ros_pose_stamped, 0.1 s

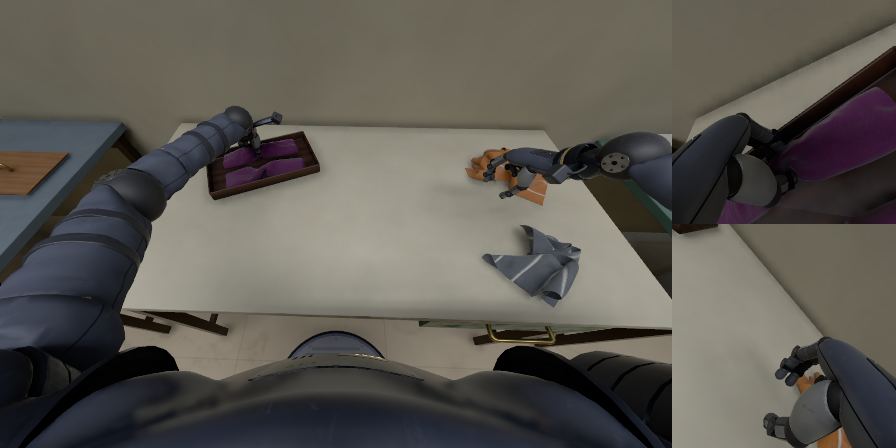R 508 -408 978, 8 3 -100, 94 33 9, 40, tips 15 20 124, 24 74 125, 6 74 125, -10 40 66, -21 39 60. L 764 277 868, 3 0 -100, -93 -36 -3, 2, tips 16 -41 123, 23 -58 125, 6 -57 124, -10 -43 56, -22 -42 51. Base. Head 0 57. Camera 120 0 1403, 54 0 -84, 0 -100 0
right_pose: {position: {x: 0.5080, y: -0.4083, z: 0.9783}, orientation: {x: 0.578, y: 0.815, z: 0.035, w: 0.026}}
right_gripper: {position: 0.0396}
right_thumb: {thumb_x: 0.0151, thumb_y: 0.0196, thumb_z: 0.1244}
right_index: {index_x: 0.0236, index_y: 0.0742, index_z: 0.1252}
right_middle: {middle_x: 0.0064, middle_y: 0.0743, middle_z: 0.1253}
right_ring: {ring_x: -0.0095, ring_y: 0.0402, ring_z: 0.0661}
right_little: {little_x: -0.0211, little_y: 0.0391, little_z: 0.0597}
left_pose: {position: {x: 0.7638, y: 0.2768, z: 0.8676}, orientation: {x: -0.824, y: 0.566, z: -0.013, w: 0.011}}
left_gripper: {position: 0.0015}
left_thumb: {thumb_x: 0.0159, thumb_y: -0.0410, thumb_z: 0.1232}
left_index: {index_x: 0.0235, index_y: -0.0581, index_z: 0.1248}
left_middle: {middle_x: 0.0064, middle_y: -0.0568, middle_z: 0.1243}
left_ring: {ring_x: -0.0102, ring_y: -0.0431, ring_z: 0.0560}
left_little: {little_x: -0.0219, little_y: -0.0418, little_z: 0.0508}
base: {forward: 0.0000, left: 0.0000, turn_left: 0.000}
head: {pan: 0.000, tilt: 1.001}

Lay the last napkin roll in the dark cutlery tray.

right_pose: {position: {x: 0.5078, y: -0.4086, z: 0.9783}, orientation: {x: 0.578, y: 0.815, z: 0.036, w: 0.026}}
right_gripper: {position: 0.0397}
right_thumb: {thumb_x: 0.0150, thumb_y: 0.0195, thumb_z: 0.1244}
right_index: {index_x: 0.0238, index_y: 0.0740, index_z: 0.1255}
right_middle: {middle_x: 0.0064, middle_y: 0.0735, middle_z: 0.1255}
right_ring: {ring_x: -0.0096, ring_y: 0.0398, ring_z: 0.0655}
right_little: {little_x: -0.0209, little_y: 0.0391, little_z: 0.0604}
left_pose: {position: {x: 0.7637, y: 0.2772, z: 0.8679}, orientation: {x: -0.824, y: 0.566, z: -0.011, w: 0.011}}
left_gripper: {position: 0.0000}
left_thumb: {thumb_x: 0.0170, thumb_y: -0.0558, thumb_z: 0.1174}
left_index: {index_x: 0.0220, index_y: -0.0504, index_z: 0.1218}
left_middle: {middle_x: 0.0056, middle_y: -0.0496, middle_z: 0.1211}
left_ring: {ring_x: -0.0104, ring_y: -0.0434, ring_z: 0.0559}
left_little: {little_x: -0.0211, little_y: -0.0410, little_z: 0.0515}
base: {forward: 0.0001, left: 0.0000, turn_left: 0.000}
